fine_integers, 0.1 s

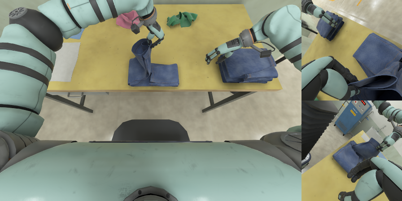R 458 -303 925, 0 7 -100, 0 100 7, 32, tips 13 17 104, 18 62 106, 3 62 106. L 524 -8 957, 11 29 -95, -3 96 29, 0, tips 9 -29 104, 18 -36 103, 3 -40 105. Base. Head 0 63. Camera 126 -2 1326, 32 0 -95, 0 -100 0
45820,-30286,92506,57,31381,1097,3210,1287,1691,10424,1771,6160,10550,340,6161,10556,52417,-825,95655,-238,29915,4497,0,906,-2897,10385,1769,-3647,10346,330,-4044,10527,0,0,0,-10,11004

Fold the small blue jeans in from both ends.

45839,-31219,92509,71,31389,1219,3186,1300,1703,10425,1773,6141,10547,336,6202,10507,52352,-3486,93650,-388,29630,4999,0,1700,-6259,8641,1357,-1661,9031,457,-2863,9849,3,-1,0,-18,10986
